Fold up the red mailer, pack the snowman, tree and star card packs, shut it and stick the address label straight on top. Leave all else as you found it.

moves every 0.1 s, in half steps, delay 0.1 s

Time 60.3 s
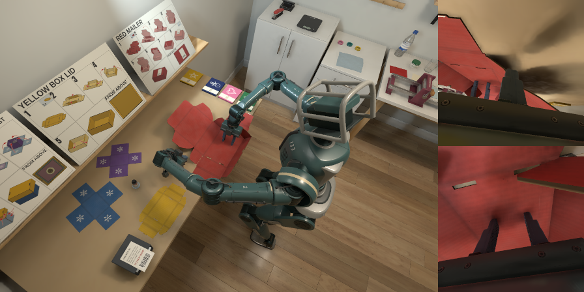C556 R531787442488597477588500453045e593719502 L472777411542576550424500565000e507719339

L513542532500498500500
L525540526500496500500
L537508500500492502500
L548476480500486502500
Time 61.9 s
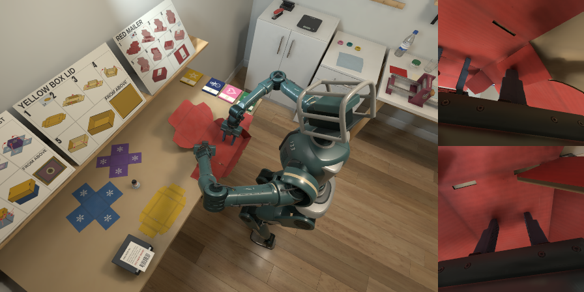C556 R531787442488597477588500453045e593719502 L497777433501567574400500501000e509704327

L492512506
L501496488494510501500
L514472456485530501500
L514464429481546502500
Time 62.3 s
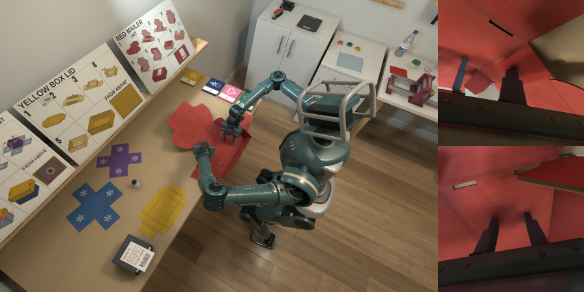C556 R531787442488596477588500453045e593719502 L497777432503568573400499504000e508705327

L505474421481554504500
L490486418487548503500
L472492414496536501500
L472490408503520497500e521510441
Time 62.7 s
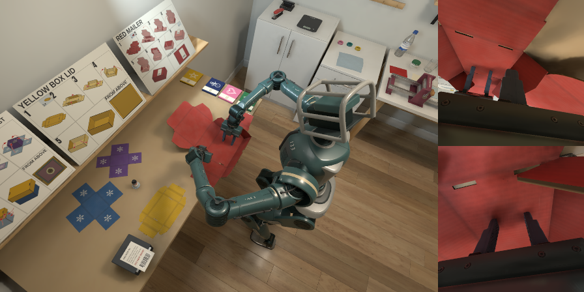C556 R531787442488596477588500453045e593719502 L497772415524576561407499538000e511709315

L487480405507506495500
L518482412512496494500
L550496423512494494500
L574510435510494494500
